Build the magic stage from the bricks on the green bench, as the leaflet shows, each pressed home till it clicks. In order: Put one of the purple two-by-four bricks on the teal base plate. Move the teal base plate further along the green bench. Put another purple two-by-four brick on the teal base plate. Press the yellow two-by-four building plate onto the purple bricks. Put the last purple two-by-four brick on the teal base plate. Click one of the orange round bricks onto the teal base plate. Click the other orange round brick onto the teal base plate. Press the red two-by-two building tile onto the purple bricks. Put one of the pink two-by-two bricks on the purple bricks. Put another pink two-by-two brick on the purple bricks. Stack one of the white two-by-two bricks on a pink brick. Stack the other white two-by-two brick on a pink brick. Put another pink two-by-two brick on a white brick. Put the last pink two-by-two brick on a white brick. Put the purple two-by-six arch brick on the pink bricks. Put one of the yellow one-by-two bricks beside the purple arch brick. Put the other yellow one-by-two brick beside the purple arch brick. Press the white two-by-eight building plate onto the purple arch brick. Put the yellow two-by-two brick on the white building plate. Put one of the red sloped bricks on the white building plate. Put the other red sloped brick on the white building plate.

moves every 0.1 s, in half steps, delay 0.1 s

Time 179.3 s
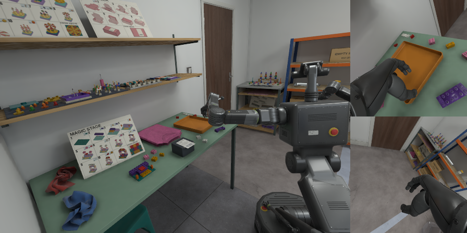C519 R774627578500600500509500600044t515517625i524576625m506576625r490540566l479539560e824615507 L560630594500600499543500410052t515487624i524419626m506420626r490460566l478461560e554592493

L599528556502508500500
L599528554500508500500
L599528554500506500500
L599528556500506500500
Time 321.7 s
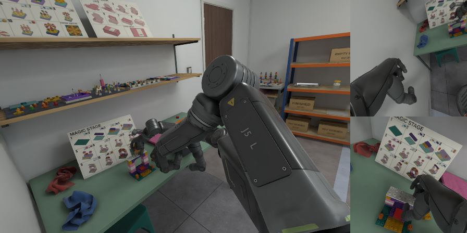C519 R428630469476596483430496572028t516517606i517577608m506543573r490540565l478540556e515617504 L495559330500600500598500479028t516483606i516423607m506456574r490460566l479461560e532555260

R500498502503492486500
R500498502503492486500i500495500
R500500500502496492500i500495500
Rt500501500i501495500
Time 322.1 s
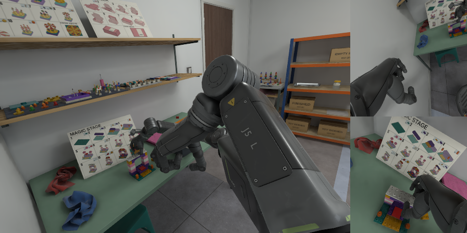C519 R428630469483597483427499569021t517522606i517572608m506544574r490540566l479539559e512617503 L495559330500600500598500479028t516483606i516423607m506456574r490460566l479461560e532555260

R502500498t500501500i501495500
Rt500503500i500495500
R502500498t500504500i500495500
Rt501504500i501495500
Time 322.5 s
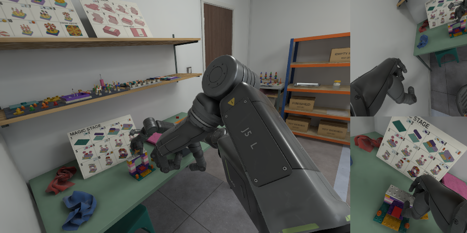C519 R428631469485597483427500568016t517524606i517566608m506544574r490540566l479539559e512617503 L495559330500600500598500479028t516483606i516423607m506456574r490460566l479461560e532555260

R502500500t501504500i501495500
R502502500t501503500i501495500
R502506500t500503500i500495500
R502508498t500504500i500495500
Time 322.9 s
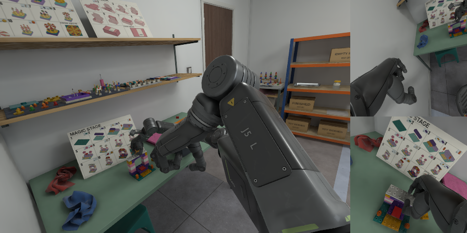C519 R428632469485597483427500568008t518529607i518560608m506544574r490540566l479539559e512617503 L495559330500600500598500479028t516483606i516423607m506456574r490460566l479461560e532555260

R504510498t500504500i500495500
R504512498t500504500i501495500
R502516498t500504500
R502520498i500497501
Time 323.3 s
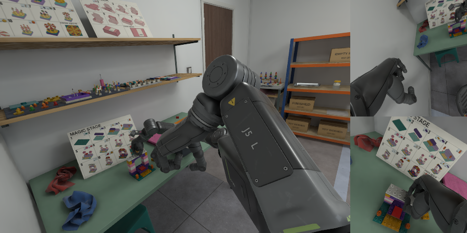C519 R428633469484597483427500569001t518533606i519554607m506544574r490540566l479539559e513617503 L495559330500600500598500479028t516483606i516423607m506456574r490460566l479461560e532555260

R500524498t499504500
R500528498
R502534498t499504501
R502538500
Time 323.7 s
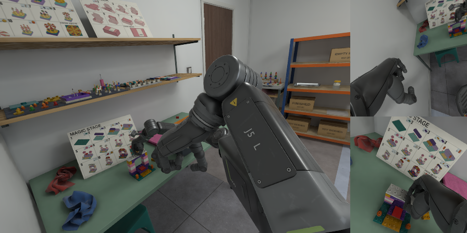C519 R428633469483597483427499569000t519536605i519551606m506544574r490540566l479539559e513617503 L496559329500600500598500479028t516483606i516423607m506456574r490460566l479461560e532555260

R500542500
R498546500
R498548502
R496552502
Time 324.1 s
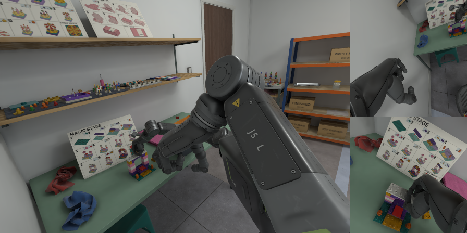C519 R429634469482597484427498569000t519539604i520550605m506544574r490540566l479539559e514617504 L496559329500600500598500479028t516483606i516423607m506456574r490460566l479461560e532555260

R494504504500500500500t498498502i499502502 L492500504
R496504502500500496500t499501501i500500501m500500498r500500498l500501498
Rt499502500i500498500m500500497r500500497l501500497
Rm500500497l501500497
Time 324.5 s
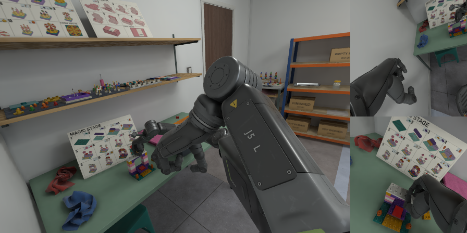C519 R428634469482597484427498569000t519539604i519551606m506544574r490540566l479539559e514618504 L495560329500600500598500479028t516483606i516423607m506456574r490460566l479461560e532556260

Rt499501501i500499500m500500497r500500497l501500498
Ri500499500m500500497r500500497l500500498
R500506500500500498500m500500497l500501498
R500494500500500496500m500500497r500501498
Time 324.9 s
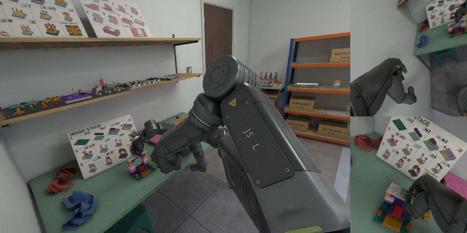C519 R428634469483597483427499569000t519538604i520550606m506544570r490540562l479539555e514618504 L496560330500600500598500479028t516483606i516423607m506456574r490460566l479461560e532555260

R500474500l500501499
R500454500t499503500i500498500m500500498r500501498l500501499
R502442498t500504499i501497499m500501498r500501498l500501498
R504456498t500504498i501496498m500501498r500501498
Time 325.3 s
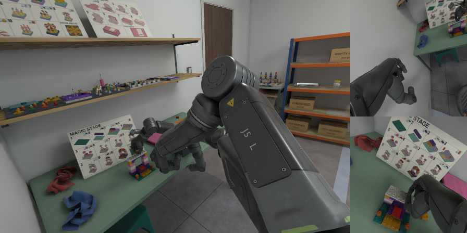C519 R428630469485597483427500569000t518539605i519551606m506544567r490541560l479540554e511617502 L495560330500600500598500479028t516483606i516423607m506456574r490460566l479461560e532555260

R504476498t500504498i501496498m500501498r500501498l500501498
Rt500504498i500496498m500500498r500501498
Ri500496498
Rt500505498m500500499
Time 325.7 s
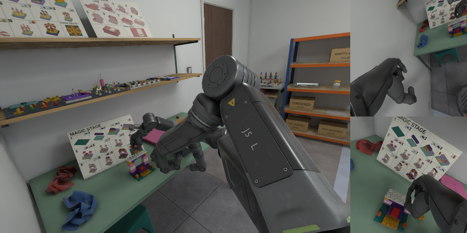C519 R428624469485597483427500569000t518539605i520550607m507545564r490542557l478542551e509616501 L495560330500600500598500479028t516483606i516423607m506456574r490460566l479461560e532555260

Rt501502501i500498501m500499501 L504498498
Rt501491512i498514515m499495514
Rt498469519i498535520m498515548r500500503l500499501
Rt496454514i502549513m497547558r500499504l501499504
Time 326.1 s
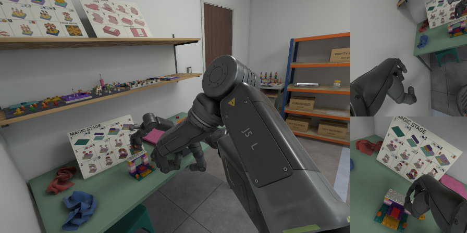C519 R428624469485597483427500569000t518534613i518558618m506540572r490542557l478542551e509616501 L495559330500600500598500479028t516483606i516423607m506456574r490460566l479461560e532555260

Rt499460505m499564542r500498508l500499505
Rt500480500i506521498m502549515l500499503
Rt500491499i504509498r500499505l501498504
Rm502507499
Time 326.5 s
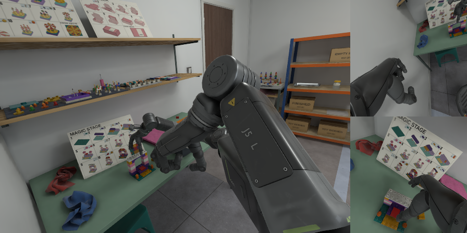C519 R428624469485597483427500569096t516490624i522604625m505603626r490540565l478540556e509616501 L495559330500600500598500479028t516483606i516423607m506456574r490460566l479461560e532555260

R504496500t499503501i501499501m500499500l501499503
R508496508502498500500t499510501i500492501m500492500
R517498517504494498500t500515501i500488501m500488500
R527502531506490498500t500512500i500487500m500489500
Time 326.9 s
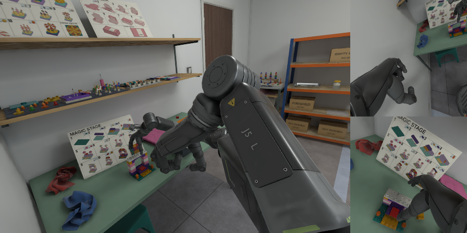C519 R429624470485598484427500568089t515496625i523600625m506600626r490540566l479539559e510616502 L495560330500600500598500479028t516483606i516423607m506456574r490460566l479461560e532555260

R538506540508488496500t500510500i500489500m500488500
R544510552510486496500t500510500i500489500m500488500
R549516556510484496500t500506500i500495500m500490500
R546524554510482494500t500504500i500496500m500495500
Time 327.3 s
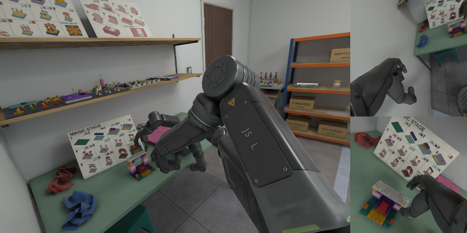C519 R436626479489599488421498561059t515510625i523584626m506585625r490540566l479539559e522609508 L495559330500600500598500479028t516483606i516423607m506456574r490460566l479461560e532555260

R544532550510482494500i500499500m500499500
R540544544510482494500t500506500i500496500m500498500r500500498l500501499
R536554538510484494500t500501500i500498500m500499500r499500500l500501500
R525558527510486494500t500503500i500498500m500497500
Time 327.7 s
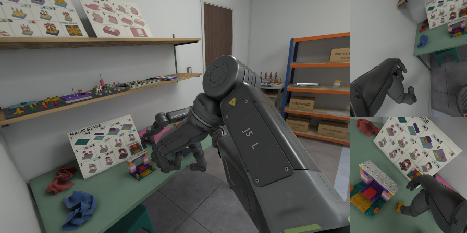C519 R445634489495600494414498551052t515514625i523581625m506581626r490540565l479539559e540586512 L496559330500600500598500479028t516483606i516423607m506456574r490460566l479461560e532555260

R515556515508488494500t500498500m500500499r500500501l500500501
R506546508506490496500
R502536502504492496500m500501500
R502526500504494498500
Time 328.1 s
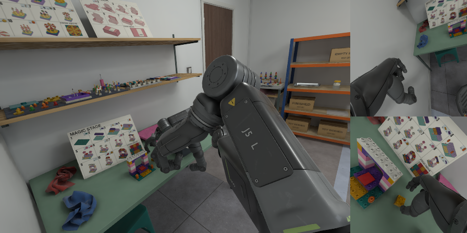C519 R448645493499600499410500543052t515513625i523580626m506580625r490540566l479539559e543581512 L495559330500600500598500479028t516483606i516423607m506456574r490460566l479461560e532555260

R502520498
R502512498
hold
hold
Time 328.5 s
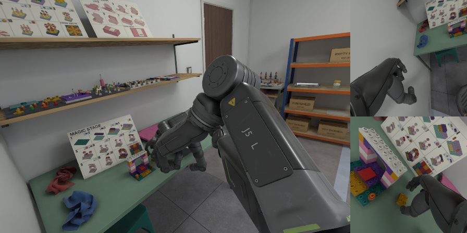C519 R448649493500600500409500541052t515513625i523580626m506581625r490540566l479539560e542583512 L495559330500600500598500479028t516483606i516423607m506456574r490460566l479461560e532555260

hold
R504508496500502500500t500504500i500496500m500496500
R508518494t500505500i500495500m500495500
R508524496t500505500i500495500m500495500
R504522498500502500500t500505500i500495500m500495500
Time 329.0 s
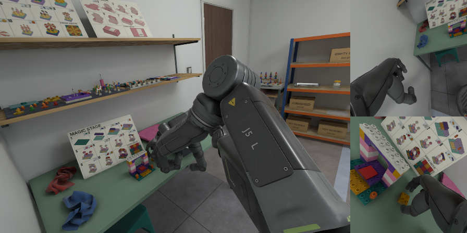C519 R449652492500600500409500542045t515517625i523576626m506577625r490540566l479539560e542583512 L495559330500600500598500479028t516483606i516423607m506456574r490460566l479461560e532555260

R500516498t500504500i500495500m500495500
R500510498t500505500i500495500m500495500
Rt500505500i500494500m500495500
Rt500505500i500495500m500495500
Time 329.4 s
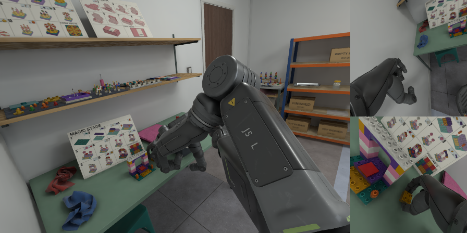C519 R449655492500600500410500543033t515522625i523570626m506571625r490540566l479539560e541584512 L495559330500600500598500479028t516483606i516423607m506456574r490460566l479461560e532555260

Rt500505500i500494500m500495500
Rt500501500i500499500m500499500
R502498500t500511497i500495498m500496498r500500499l500500499
Rt501521494i499491497m500492497r500500497l500500497
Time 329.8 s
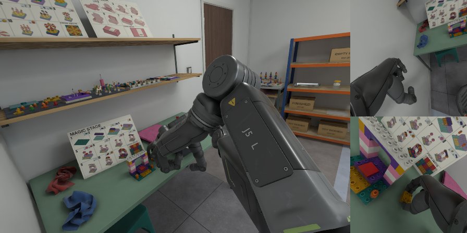C519 R449655492500600500410500543029t515523625i524567626m506568626r490540566l479539560e541584512 L495559330500600500598500479028t516483606i516423607m506456574r490460566l479461560e532555260

Rt502527491i498487496m499488495l501500497
Rr500500497
Rt503526492i498486496m499487495r500500497l501501498
R502484498l500500498
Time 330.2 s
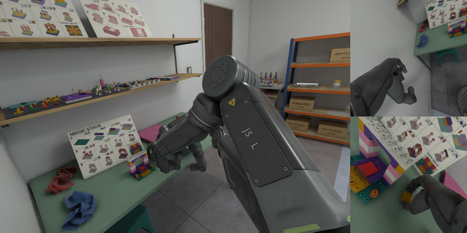C519 R449655493500600500410500543026t515526624i523567625m506567625r490540563l479539556e541584512 L495559330500600500598500479028t516483606i516423607m506456574r490460566l479461560e532555260

R502462498500502500500r500500497l500500498
R500434496500506500500r500500497l500500498
R498408494500512500500
R491394488500516500500r500501497l500501498e488522503
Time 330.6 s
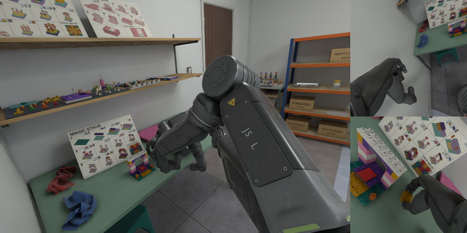C519 R449647492500600500411500546026t515526624i523567625m506567625r490540559l479540554e542582512 L495559330500600500598500479028t516483606i516423607m506456574r490460566l479461560e532555260

R483386479502520500500
R477404469502518500500
R472434465500516500500r500501499l500501499e393648483
R468458461500514498500e378634461
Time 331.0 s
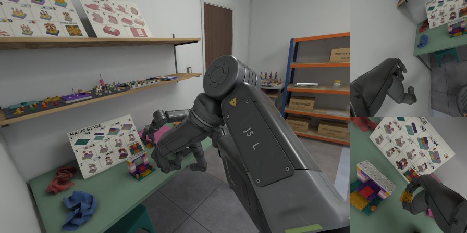C519 R445627488499600501417499556026t515526624i523567625m506567625r490541557l479541552e535593512 L496559330500600500598500479028t516483606i516423607m506456574r490460566l479461560e532555260

R462466452500514498500e377592448
R449478432502514500500r499501499e381548439
R438490421502516500500e391514439
R443498425502516500500e414490448
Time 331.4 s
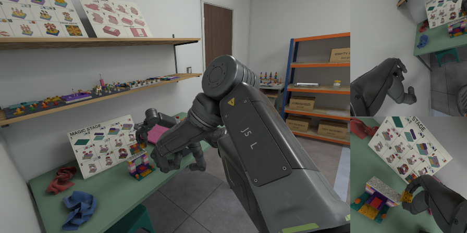C519 R436621478500600500423500564026t515526624i523567625m506567625r490542556l478542551e512613504 L495559330500600500598500479028t516483606i516423607m506456574r490460566l479461560e532555260

R455504444502512500500e442482465
R477514469502508502500e475488485
R494520490e498496500
R502514500e506500504
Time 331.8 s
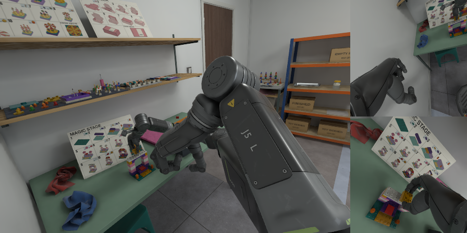C519 R428624468500600501429499570026t515526624i523567625m506567625r490542556l478542551e499611496 L495560329500600500598500479028t516483606i516423607m506456574r490460566l479461560e532555260

Re504500502
R502498498
hold
hold
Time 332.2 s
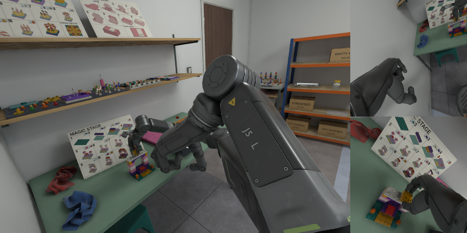C519 R428625469500600501429499570026t515526624i523567625m506567625r490542556l478542551e500611497 L495559330500600500598500479028t516483606i516423607m506456574r490460566l479461560e532555260

R502498500498498500500
R500498500498496500500
R500502502498496502500
R502508500
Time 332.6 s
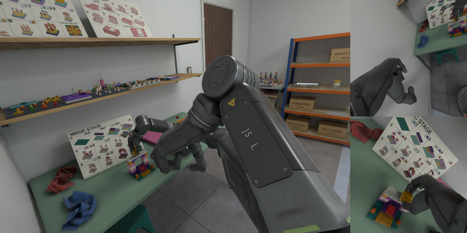C519 R428625469500600500427500569026t515526624i523567625m506567625r490542556l478542551e501611497 L495560330500600500598500479028t516483606i516423607m506456574r490460566l479461560e532555260

R502510500
R502508498
R502508500
R504512500
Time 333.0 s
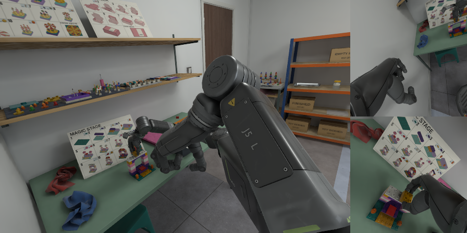C519 R428627469499600500427499568026t515526624i523566625m506567625r490542556l478542551e502612498 L495559330500600500598500479028t516483606i516423607m506456574r490460566l479461560e532555260

R502518500
R502522500
R502522498
R502522500
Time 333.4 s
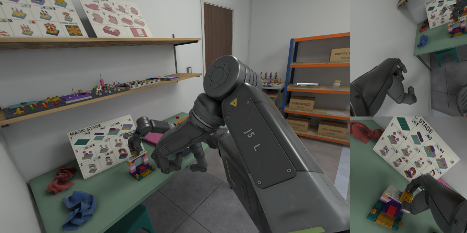C519 R428627469498600500427498569025t515526624i523566625m506567624r490542556l478542551e502612498 L496560329500600500598500479028t516483606i516423607m506456574r490460566l479461560e532555260

R502518500
R502510500
R502508498
R502508500
hold
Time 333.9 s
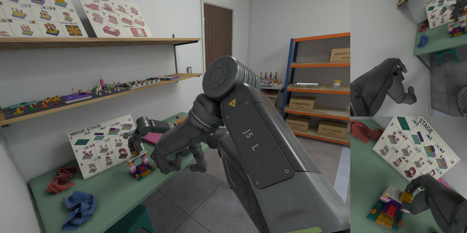C519 R428627469498600500427499568026t515526624i523566625m506567624r490542556l478542551e502612498 L495560329500600500598500479028t516483606i516423607m506456574r490460566l479461560e532555260

hold
R502498500e492510498 Le494506504
R502490500
R502492500498500498500
R502492500498498500500
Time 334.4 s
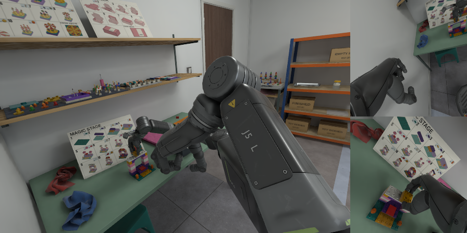C519 R428627469499600500427499568026t515526624i523566625m506567625r490542556l478542551e501613497 L495560330500600500598500479028t516483606i516423607m506456574r490460566l479461560e531556261

R506502500
R504506498
R502512498
R500514498
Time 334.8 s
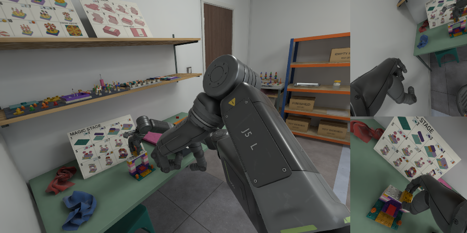C519 R428627469499600499426500568026t515526624i523566625m506567625r490542556l478542551e502613498 L496559330500600500598500479028t516483606i516423607m506456574r490460566l479461560e531556261

R502518498
R502520498
R502516498
hold
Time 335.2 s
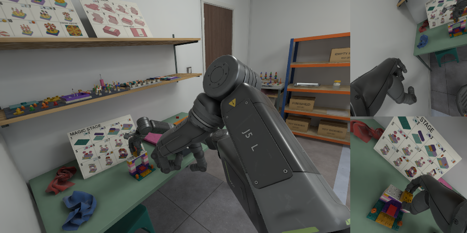C519 R428628469498600499427499568026t515526624i523566625m506566624r490542556l478542551e502614498 L496559329500600500598500479028t516483606i516423607m506456574r490460566l479461560e531556261

R500508498
R500502498
R500502498
hold
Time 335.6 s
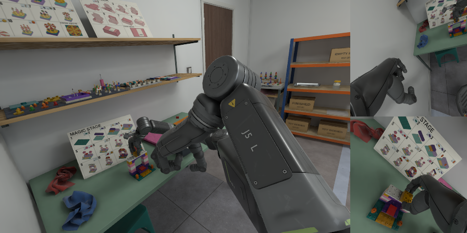C519 R428628469499600499426500568026t515525624i523566625m506566624r490542556l478542551e502614498 L495560330500600500598500479028t516483606i516423607m506456574r490460566l479461560e531556261

R502502498 L502498500
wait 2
Rt501514496i500493498m500494498
R502500498t500499500i500499500m500499500
Ri500501500m500501500
R502496498t500499500i500502500m500502500
R504478502500502500500t500499500i500503500m500502500
R508458510500508500500t500498500i500503500m500503500e496476502
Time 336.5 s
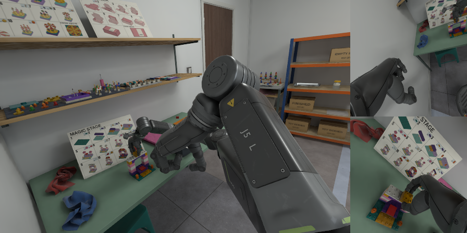C519 R428628469499600499426500568030t515523625i523568625m506568625r490542556l478542551e502614498 L495560330500600500598500479028t516483606i516423607m506456574r490460566l479461560e531556261

R524464537500520500500t500492500i500508500m500508500r500500503l500499502e515468515
R539486564500532500500t500490500i500511500m500511500r500499504l501498505e537476528
R550506580500538500500r500498507l500499504
R550516584500538500500
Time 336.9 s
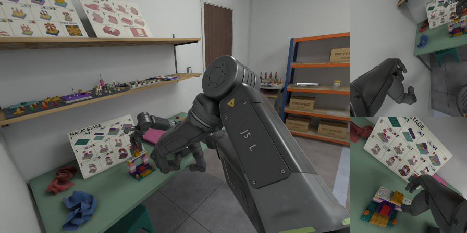C519 R432623475499600499435500576045t515516625i523576625m506576625r490542559l478540553e505609501 L495559330500600500598500479028t516483606i516423607m506456574r490460566l479461560e531556261

R550520584500538500500t500499500r500499504l500500502
R548520582500538498500
R550520580500538498500r500500502
R550520582502540498500l500500502
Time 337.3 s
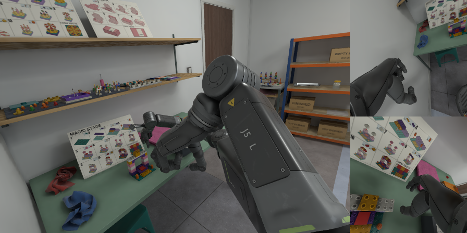C519 R441627492499600499458501591053t515512625i523581625m506580625r490540564l478540557e516607507 L495559330500600500598500479028t516483606i516423607m506456574r490460566l479461560e531556261

R550518580502538498500
R548518578502538498500r500500501
R543516570500534500500l501500501
R537514558500528500500
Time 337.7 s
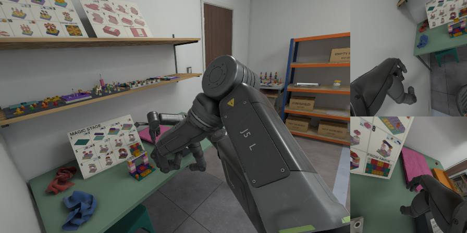C519 R451632509500600500483500599053t515513625i523581625m506580625r490540566l478540559e527603511 L495559330500600500598500479028t516483606i516423607m506456574r490460566l479461560e531556261

R528508543500520500500l501499501
R519504527502514500500
R511502514502508500500
hold
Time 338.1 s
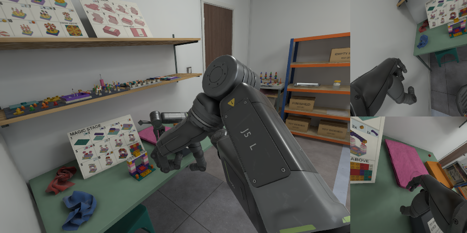C519 R457634518500600500499500600053t515513625i523581625m506580625r490540566l479539560e533599512 L495559330500600500598500479028t516483606i516423607m506456574r490460566l479461560e531556261

hold
hold
B500498499
B499492498
B498484495
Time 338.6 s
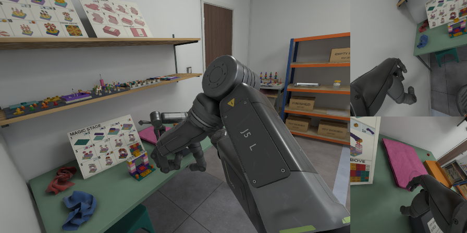C519 R457634519500600500500500600053t515513625i523581625m506580625r490540566l479539560e533599513 L495560330500600500598500479028t516483606i516423607m506456574r490460566l479461560e531556261

B496475492
B495466489
B494459487
B493452485
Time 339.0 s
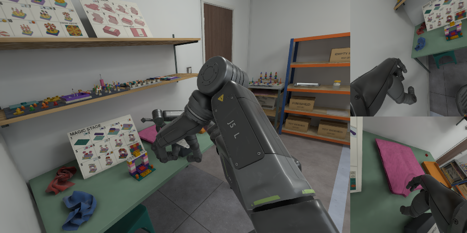C519 R460634531500600500502500600053t515513625i523581625m506580625r490540566l479539560e536599523 L494560341500600500597500477028t516483606i516423607m506456574r490460566l479461560e529556272

B492447484
B491443483
B491440481
B490437480
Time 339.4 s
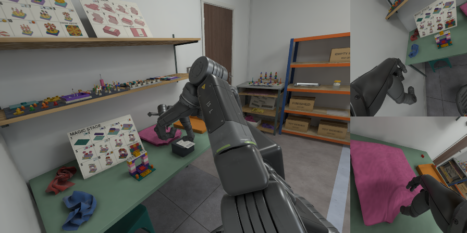C519 R468634560500600500507500600053t515513625i523581625m506580625r490540566l479539560e544599548 L493560369500600500596500472028t516483606i516423607m506456574r490460566l479461560e524556297

B490437480
B490436480
B490438480
R502496498 B491441481
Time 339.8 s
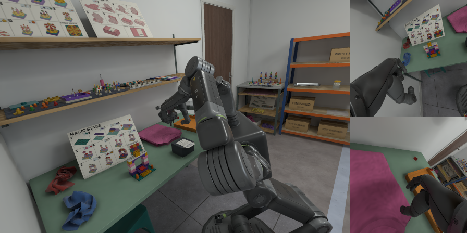C519 R480635594500600500513500599053t515513625i523581625m506580625r490540566l479539560e555599578 L493559402500600500594500466028t516483606i516423607m506456574r490460566l479461560e520556329

B492444482
B492448484
B493454486
B494462488
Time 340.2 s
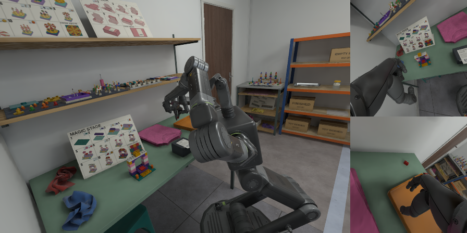C519 R493634624500600500519500598053t515513625i523581625m506580625r490540566l479539560e566599603 L495560431500600500592500461028t516483606i516423607m506456574r490460566l479461560e518556356

B496469490
B497477493
B498486496
hold
